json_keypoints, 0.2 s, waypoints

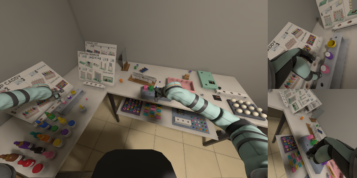R 464 -156 183, 0 0 -100, 98 17 0, 0, tips 12 36 103, 20 41 105, 5 42 105. L 499 571 122, 0 0 -100, -74 -67 -1, 40, tips 13 -13 104, 20 -65 106, 5 -66 105. Base. Head 0 45. Camera 94 2 673, 68 0 -74, 0 -100 0
{"right": {"points": [463.9, -155.8, 303.0, 454.3, -157.4, 182.9, 474.0, -154.0, 183.0], "thumb": [12.0, 36.5, 102.6], "index": [20.1, 41.2, 105.3], "middle": [4.7, 42.3, 105.4]}, "left": {"points": [498.8, 570.6, 242.4, 477.3, 550.8, 122.2, 521.5, 591.1, 122.6], "thumb": [12.8, -13.1, 104.2], "index": [20.0, -65.3, 105.6], "middle": [5.5, -65.7, 105.3]}, "base": [0.0, 0.0, 0.000], "head": [0.001, 0.786]}

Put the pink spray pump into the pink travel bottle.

{"right": {"points": [464.2, -156.1, 302.8, 454.6, -157.5, 182.8, 474.3, -154.1, 182.9], "thumb": [12.1, 37.3, 102.4], "index": [20.0, 40.4, 104.4], "middle": [4.6, 41.1, 104.7]}, "left": {"points": [500.1, 568.9, 238.9, 478.5, 549.0, 118.7, 522.9, 589.5, 119.0], "thumb": [12.9, -13.1, 104.1], "index": [20.0, -65.4, 105.5], "middle": [5.5, -65.5, 105.2]}, "base": [-0.1, 0.1, 0.000]}
